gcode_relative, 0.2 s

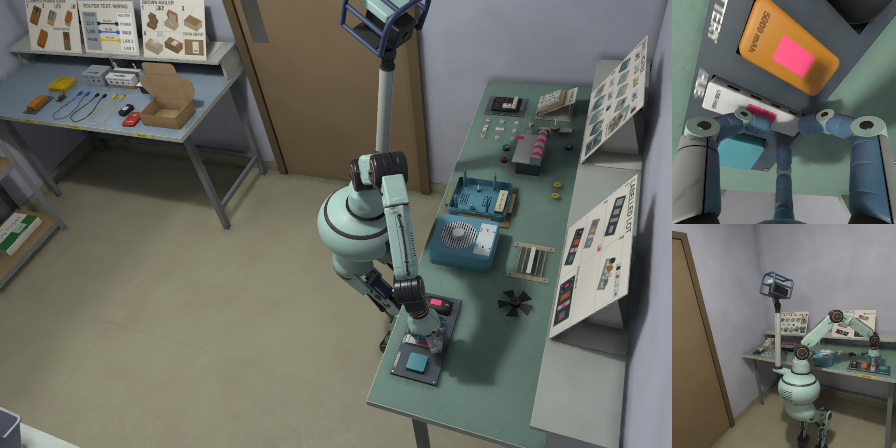R 384 -424 40, 20 3 -98, 97 15 20, 33, tips 0 -24 132, 21 12 132, -21 12 133. Base. Camera 849 -1249 1569, -47 53 -71, 85 50 -18

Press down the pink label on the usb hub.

G91 G1 X13.6 Y1.9 Z2.1 A1.3 B-8.3 C-0.5 S32.8
M100 (index) -0.7 0.1 1.0
